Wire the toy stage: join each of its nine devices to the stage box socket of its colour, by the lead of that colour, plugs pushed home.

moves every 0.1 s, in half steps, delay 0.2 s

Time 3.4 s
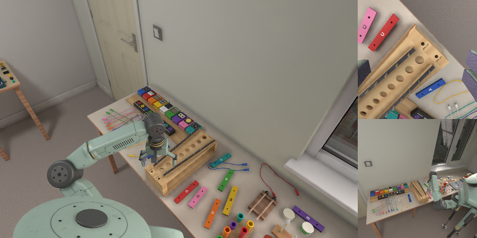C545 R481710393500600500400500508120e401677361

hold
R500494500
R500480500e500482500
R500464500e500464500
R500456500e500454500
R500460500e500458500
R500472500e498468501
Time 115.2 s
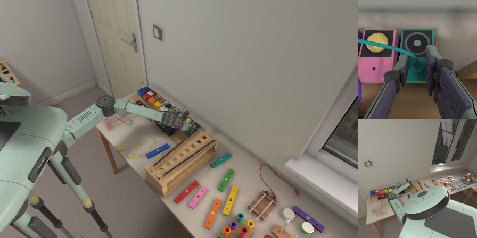C545 R522759495552572546566500425022e402709489

R480460485
R466438477498504504500
R455424468493512507500
R437422464488520514500
R420430461487524519500
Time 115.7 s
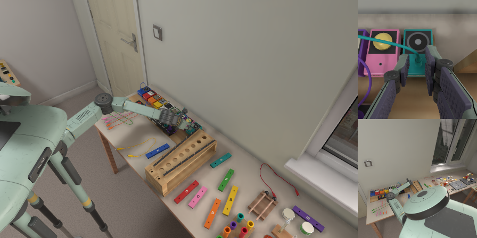C545 R518752493552573545565500424022e400705491

R400450453485528523500
R386474447484532526500
R379492444485532528500
R375500442488532528500
R371508440489532530500
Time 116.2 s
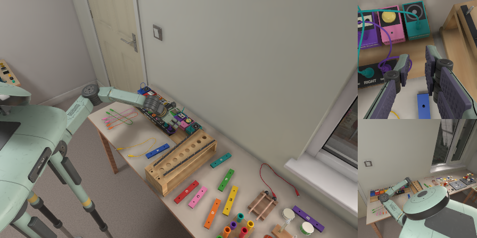C545 R496737481547585525547500412022e383695498

R372514442489532530500
R373522443491532531500
R374530445493532532500
R377540445496532532500
R384552448496532532500
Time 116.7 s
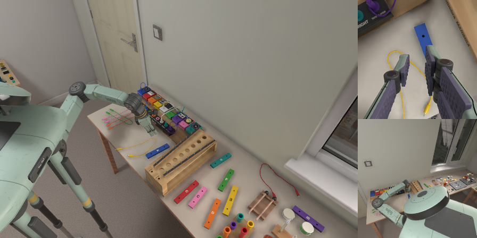C545 R463739467529595507520501402022e365694502

R401560455498528528500
R418564465499524526500e489528505
R443558475498518518500e493528505
R463546482499512513500
R481526491
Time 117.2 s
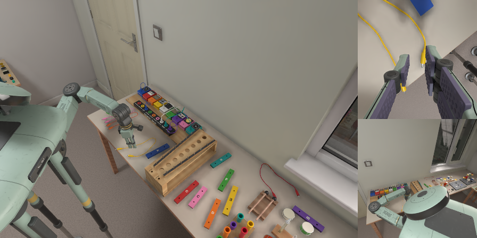C545 R436752455506600501494501400022e357698504

R493510497500502503500
hold
hold
R510512500
R519526499500502500500
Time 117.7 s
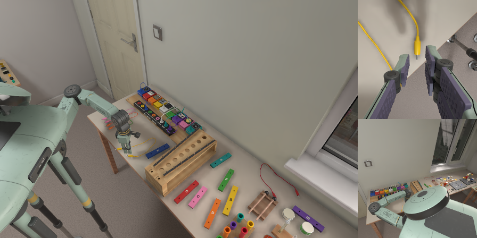C545 R430758452500600500489500401022e356700504

R520540498
R515544497500504500500
R506542498
R503538500
R503528500
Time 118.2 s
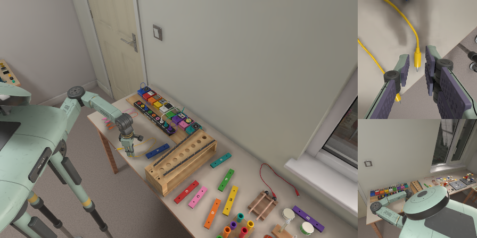C545 R434766452500600500487500401022e360704504

R500520500
hold
hold
hold
R500500500500500500484
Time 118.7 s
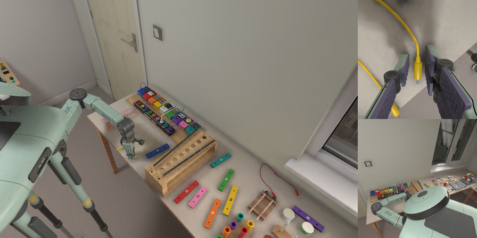C545 R434773452500600500486500401022e361707504

hold
hold
hold
hold
hold
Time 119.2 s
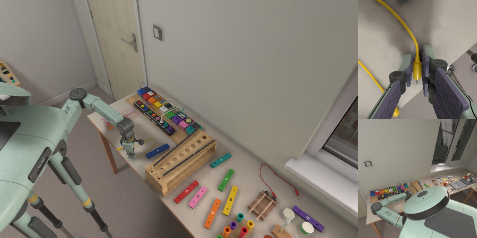C545 R434773452500600500486500401011e361707504

hold
hold
R501480502499498498500
R502458506499498496500
R502434520499494491500
R501422536500488486500e447478501
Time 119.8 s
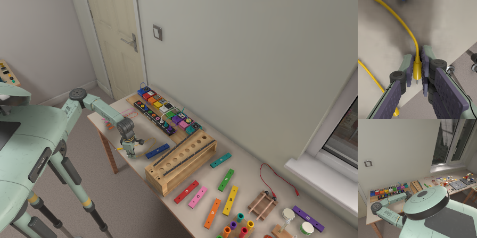C545 R434771452500600500487500401011e360706504

R504416561499484481500e433486499
R508422583499482478500
R513436604500480476500
R516452619501480474500
R516466626501480474500
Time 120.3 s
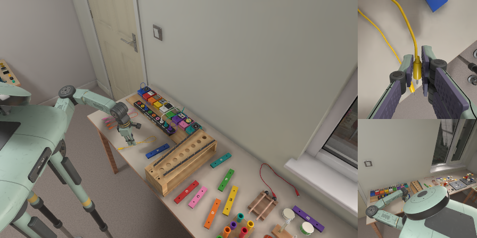C545 R435752464514599500497500400011e346702504

R515474627503478473500
R516478629506478474500
R516480629506480474500
R517484630506480474500e474536494
R516486632509478474500
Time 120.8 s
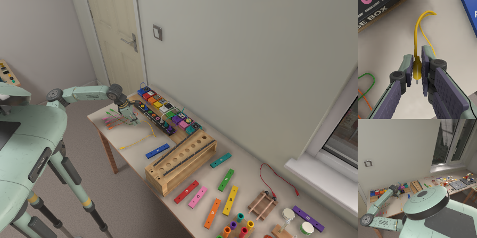C545 R439742496536593506516500401011e330706502

R514490633509478474500
R513492631510478473500
R510496628511478475500
R508504627511478475500
R503518614513480476500
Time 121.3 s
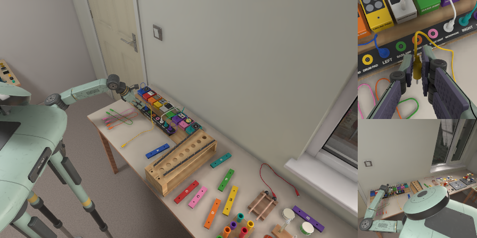C545 R443739530553582519534499406011e326714501

R496536594512482479500
R495556568510486486500
R496570540507490490500
R500566520
R500550507
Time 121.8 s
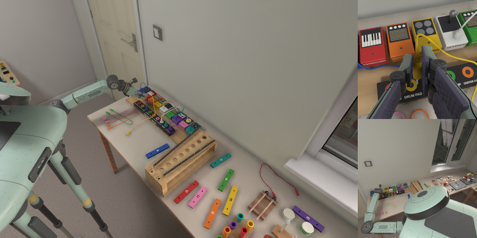C545 R443745557563569535549500413011e324724499

R500526500
hold
hold
hold
hold
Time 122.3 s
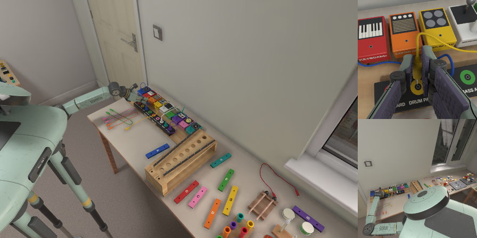C545 R443755560564567538551500414011e324731497

R499510498
R499520498
R499524498499500498500
R499518498
R496510498
R493506497
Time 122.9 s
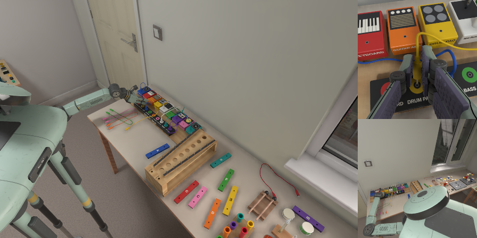C545 R443759559565567537551500414011e323733497

R488500494500500503500
R483498490498500504500
R479498488496500508500
R477500489493500510500
R481504491492498513500
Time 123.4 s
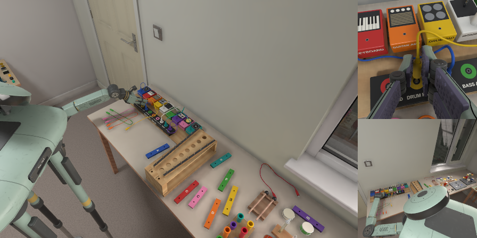C545 R441758558565566538550500414011e322734496

R485508493494498512500
R493512497
R496518498498500504500
R497526500
R498532501
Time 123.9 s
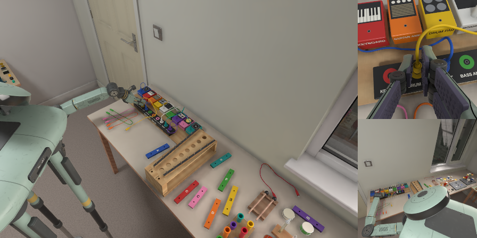C545 R438758557561571536551500414011e321731496

R498536501
R498540501
R498540501
hold
R500532500496500505500
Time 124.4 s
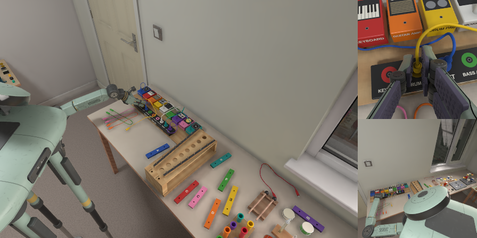C545 R438760556562570536551500414011e320733496

hold
hold
R500522500
R500514500
R500506500
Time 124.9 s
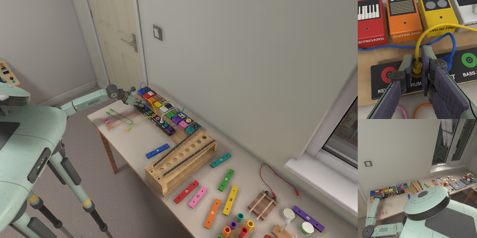C545 R438760556562570536551500414011e320733496

R500502500498500504511
hold
hold
R500498500498500501500
hold
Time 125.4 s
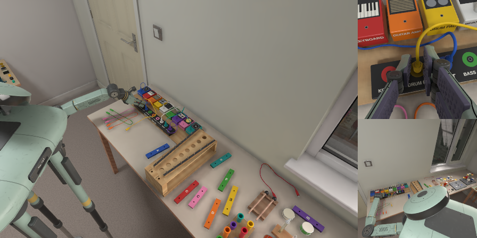C545 R438761557560572535551500414020e321732496

hold
hold
R491482494
R482462486e486488498
R473438473496498505500e487466502
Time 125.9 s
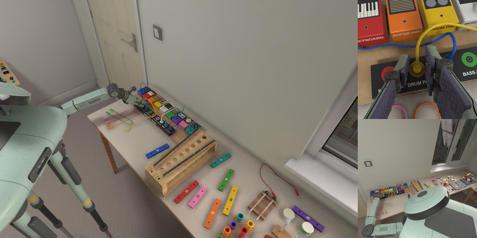C545 R438760556560572535551500414022e321731496

R468424462490494514500
R467416440483490527500
R465418417477486536500
R466446394472486540500
R462484382470486541500
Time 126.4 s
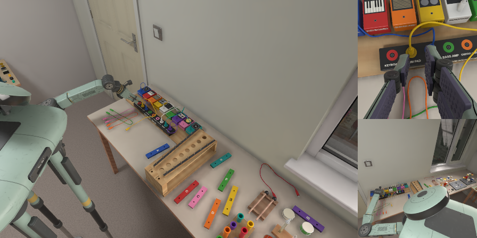C545 R430742546548582531555500417022e318719497

R463528379469484539500
R464560388469484539500
R470576411470486534500
R477576430474488529500
R484566450479492522500e521528509
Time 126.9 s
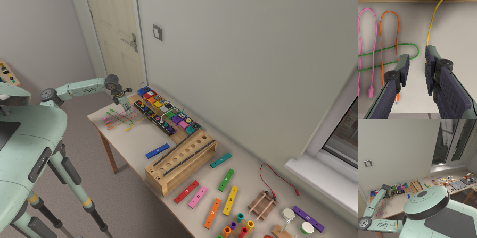C545 R421745517514598513566500425022e323703499

R490550465485494513500e516524506
R496528483e507516503
R498510494e503502500
Re500500500
hold
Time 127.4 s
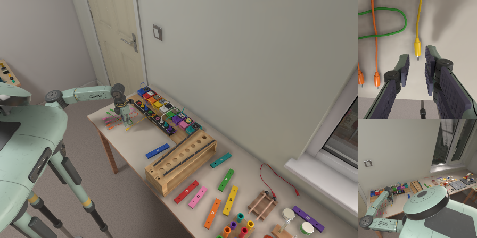C545 R418758507500600500571500429022e328708501

hold
R505514507501498502500
R511528512501496502500
R512540513500494500500
R508544511500492500500
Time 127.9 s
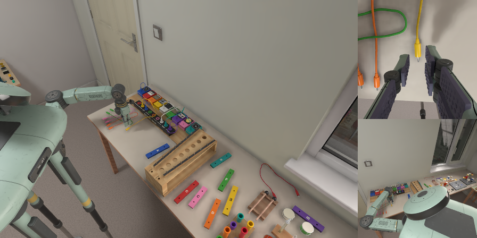C545 R418760508500600500571500430022e328708501

R505544507500494500500
R504540502
R500530500
R500520500
R500510500
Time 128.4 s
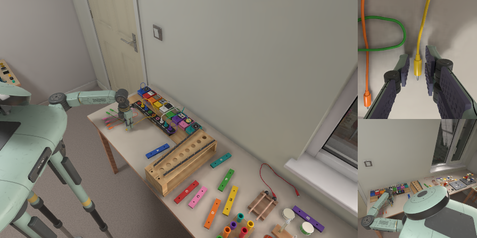C545 R420771510500600500574500433022e330713502

R500504500
hold
R500500500500500500485
hold
hold
hold
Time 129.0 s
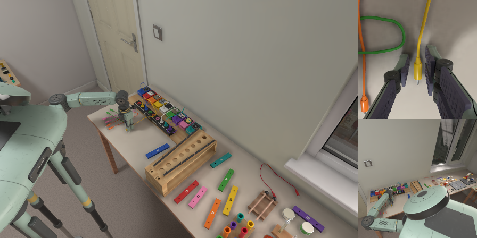C545 R420773510500600500574500433022e330714502

hold
hold
hold
hold
R501478502502500499500
R503454505505498497500
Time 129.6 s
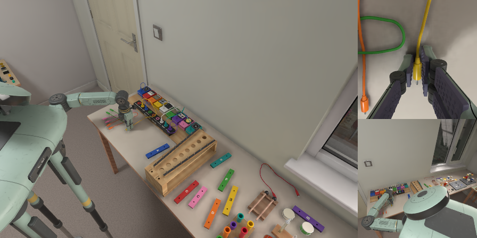C545 R420773510500600500574500433011e330714502

R510428510509498491500
R517412520513498488500
R532398538520498483500
R547398555522498479500
R561414575524498478500e525476504
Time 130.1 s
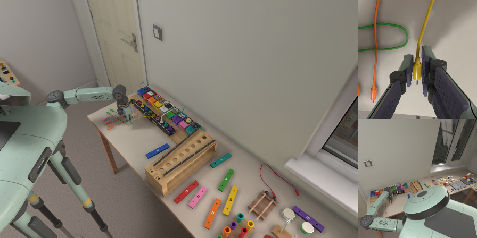C545 R422759512505600506575500434011e329707502

R567434587526498479500e533484506
R573454595526498479500
R574464597526498479500
R575474601527498476500
R575482601528498477500
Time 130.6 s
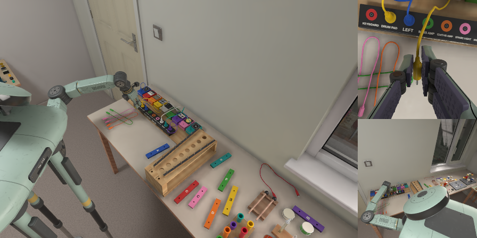C545 R438738532523594527576500435011e336700502

R578494599528498477500
R580506591528498477500
R574528570526498479500
R564550548523498481500
R547572525518498484500
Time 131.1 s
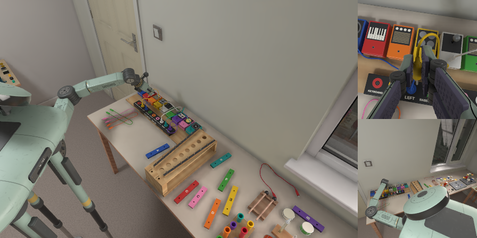C545 R458734557539579547577500437011e348703504

R530580511513498491500
R517572503507500495500
R507554500
R500530500
R499512498500500500500
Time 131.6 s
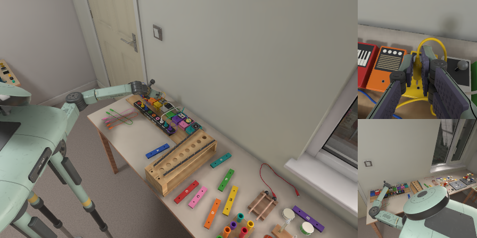C545 R469750564546567558578500438011e354714504

hold
hold
R500512500
R499522498
R500526497
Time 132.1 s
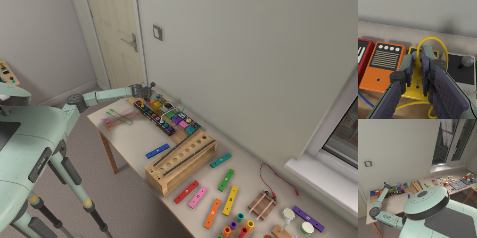C545 R469754564546567558578500438011e353717504

R499518498
R497510495
R494504495
R490500490
R487498485495500503500
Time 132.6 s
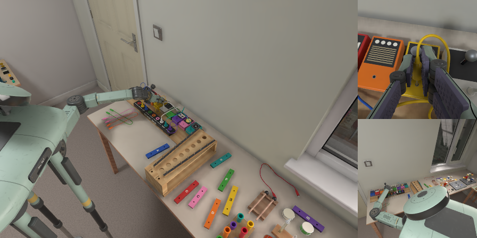C545 R469758563547567558578500438011e353719504

R483500480492500506500
R484502482491500509500
R487506485490500510500
R490510490490500510500
R494514495493500505500
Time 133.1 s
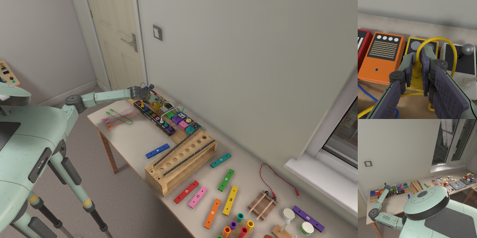C545 R466756561546568557578500437012e351718504

R496518498
R497528500
R499536498
R499538498
R498544501
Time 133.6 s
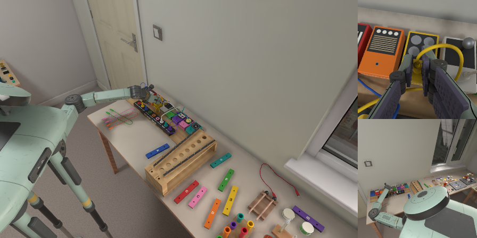C545 R466757560544571555578500437011e351718504

hold
hold
hold
R500524500
R500514500
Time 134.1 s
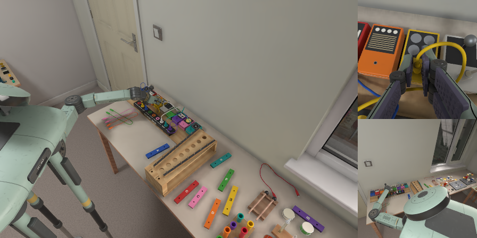C545 R465759559545570555578500437011e350719504

R500508500
R500504500497498502511
R500502500
hold
hold
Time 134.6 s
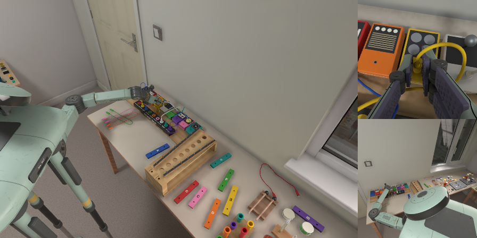C545 R465759559544572555578500438014e351718504

hold
hold
R493484493
R484464484
R473442475498502504500
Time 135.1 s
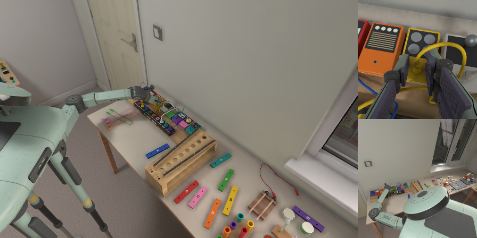C545 R465759559543572554578500438022e351718504

R463432470493504507500
R447424464487506512500
R432428460480508514500
R410446454478510518500
R395470450478510521500
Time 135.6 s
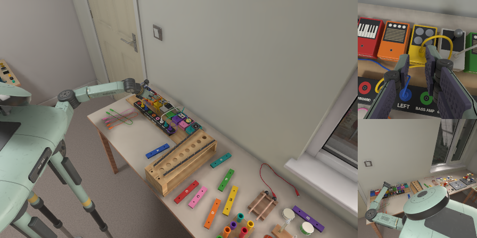C545 R455742552540578548576500435022e344709504

R384488445476510522500
R382498445476510522500
R384508445478510521500
R383514443479510522500
R383522443477510524500
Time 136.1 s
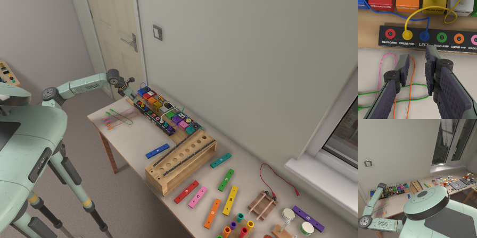C545 R427737538529591529570500429022e326702500

R387530446477510524500
R388544447477510524500
R395554450480510524500e445522471
R411560458482510523500
R428562465484508519500
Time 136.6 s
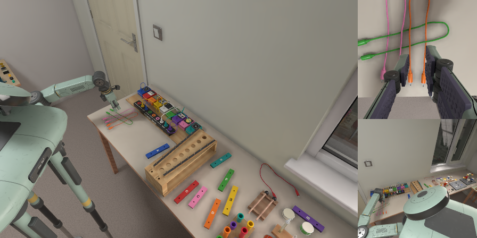C545 R398744524513599511564500423022e307702492

R451556476488506514500
R467546484493504510500
R484526492496502505500
hold
hold
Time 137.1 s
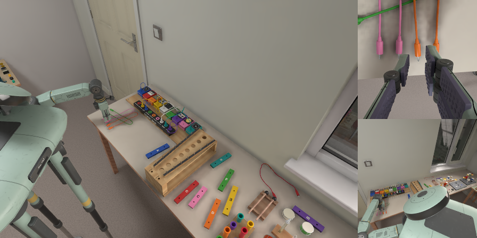C545 R384758517500600501559500419022e299707487

hold
R505514507500496500500
R511528512500494500500
R514540512500492500500
R509544509500490500500
R505542504500492500500
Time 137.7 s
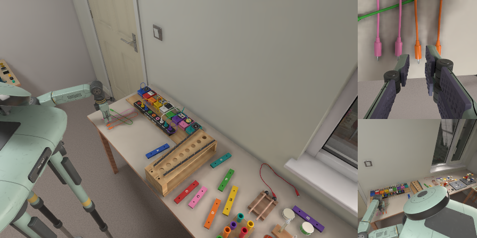C545 R385761518500600500561500420022e300709488

R504536502500496500500
R501528502
R500522500
hold
R500504500
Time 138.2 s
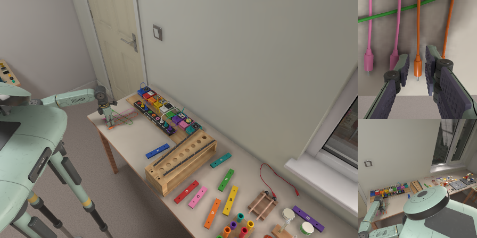C545 R386771520500600500565500424022e301713489

hold
R500500500500500500484
hold
hold
hold
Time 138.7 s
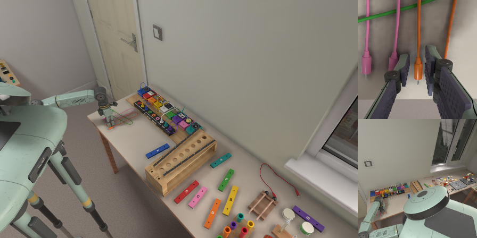C545 R386773520500600500565500424019e301714489

hold
hold
hold
hold
R500478500
R501454502
